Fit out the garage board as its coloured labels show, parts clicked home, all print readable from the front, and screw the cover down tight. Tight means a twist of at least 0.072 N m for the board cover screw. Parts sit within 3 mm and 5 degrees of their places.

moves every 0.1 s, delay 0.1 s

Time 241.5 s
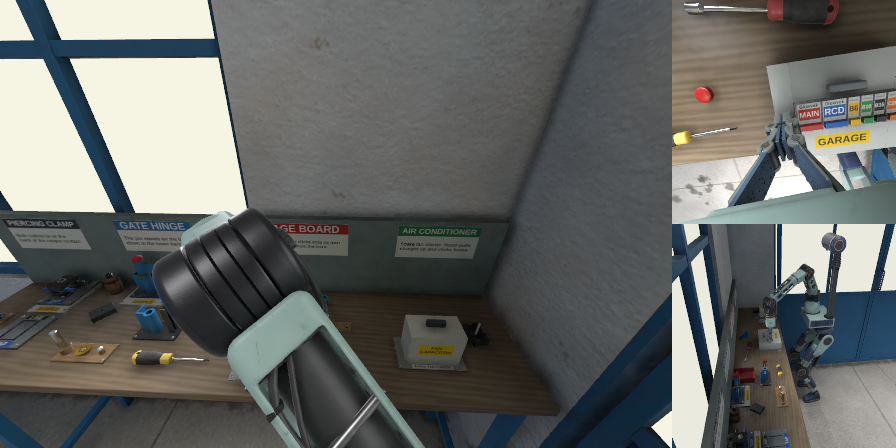C528 R439638360500600500595500530000e482531292

R500500500500440500500
R500501500500439500500
R501500500499441500500
R501500500499441500500e510499509
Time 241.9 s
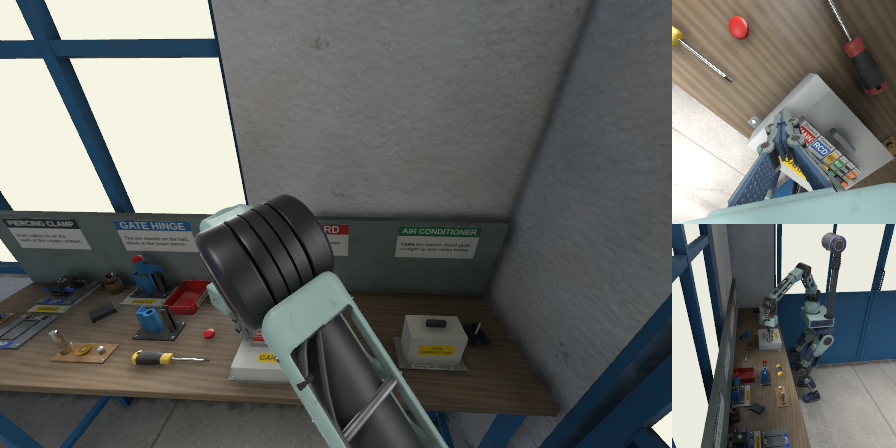C527 R439638360500600500546500589000e486530295

R500500500500440500500
R499500500500440500500
R500500500500441500500
R501501500500440500500
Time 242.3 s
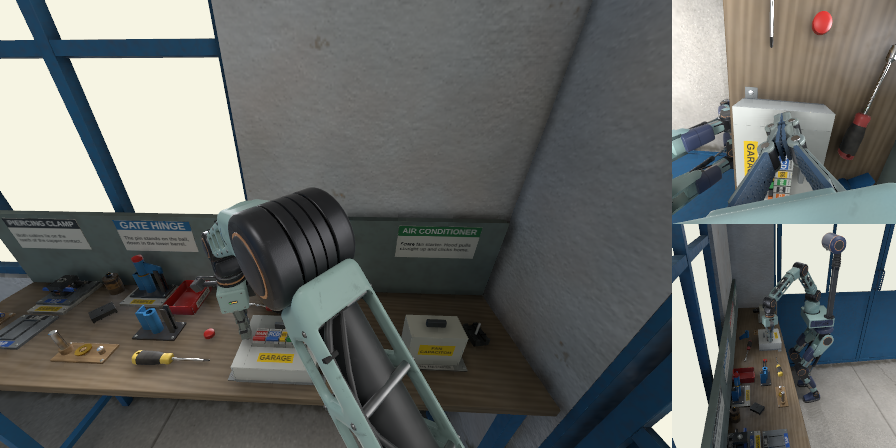C527 R439638360500600500450500586000e492529301

R500501500500440500500
R500501500499441500500e509501509
R500501500499441500500
R500500500500441500500
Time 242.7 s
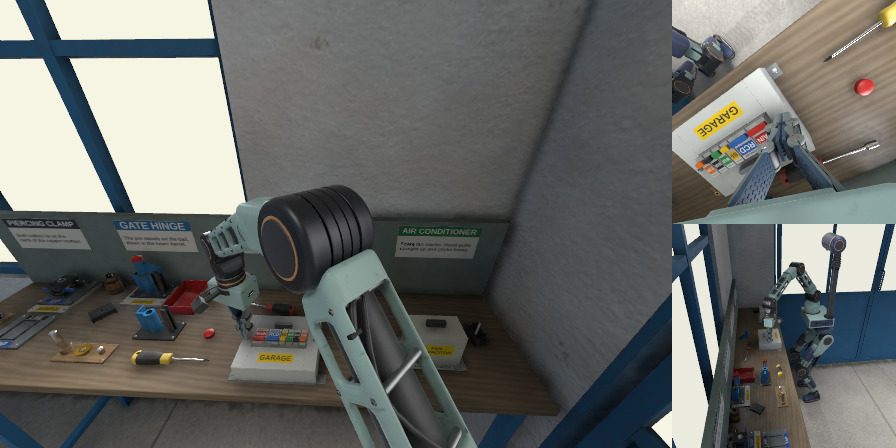C527 R439638360500600500401500514000e497530305

R500500500500440500500
R500501500499444500500
R500506500499466500500
R500510500500492501500e505505508
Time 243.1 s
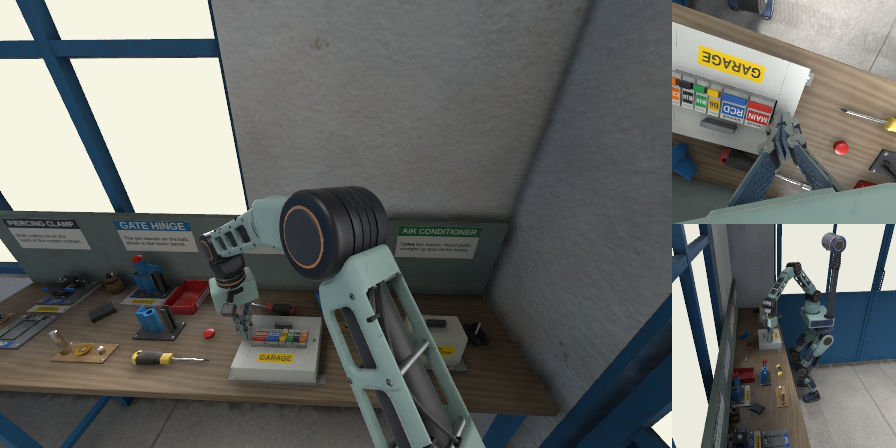C527 R439638360500600499423500436000e501531309

R500512499500523501500
R500515500500548500500
R499516500499559499500
R499516499499561499500
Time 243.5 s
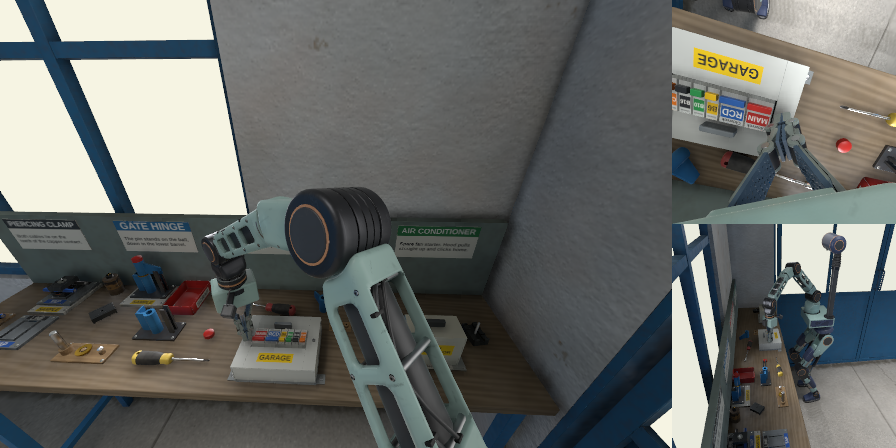C527 R439639361499600500404499473000e498531309

R499516499499562500500
R499516499500561500500
R498516499499561499500e482503490
R498516499499561499500e481504490
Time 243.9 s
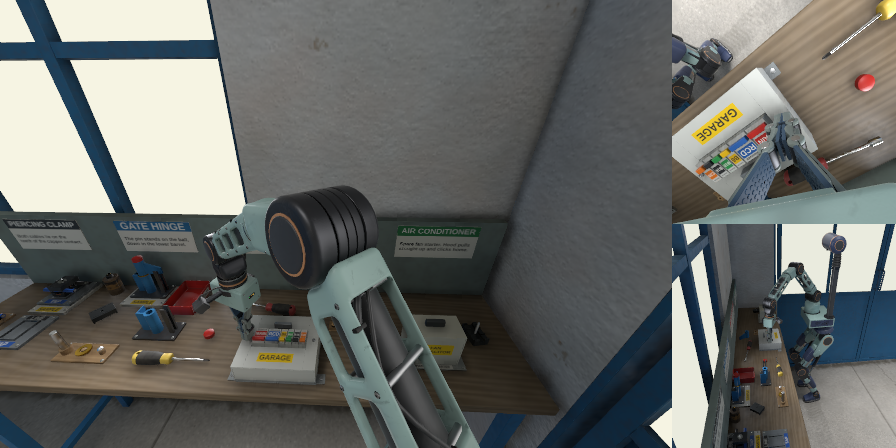C527 R439639361499600501419499558000e493530304

R498516499499562499500e483504491
R498516499499561500500e484505491
R498516499499561500500
R498516499499561499500
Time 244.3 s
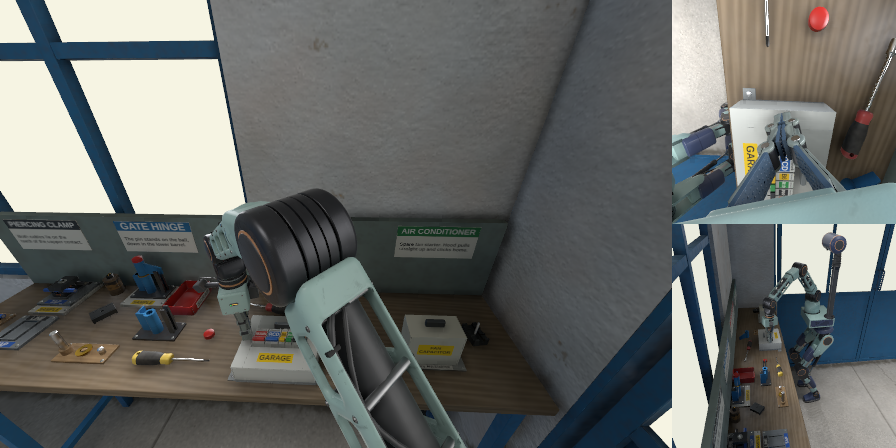C527 R439639361499600500484500599000e489530300

R498516499499562499500
R497516499500562499500
R497516499500561500500
R497516499499562500500
